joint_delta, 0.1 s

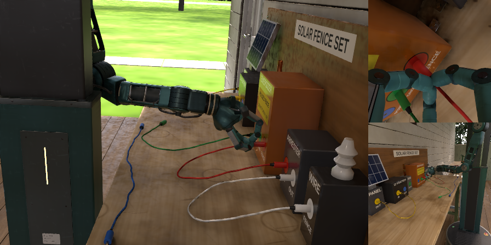R joints 110 9 82 68 -24 111, -35 -533 74, 2 -68 -73, -2 73 -68, 1, tips 0 -4 132, 10 6 137, -9 5 137. Torso joints 759. Base. Camera -1057 -337 469, 95 0 -32, 2 -100 5

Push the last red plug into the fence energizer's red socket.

R495513483509507491506t500511493i479488479m523487477 B500500500
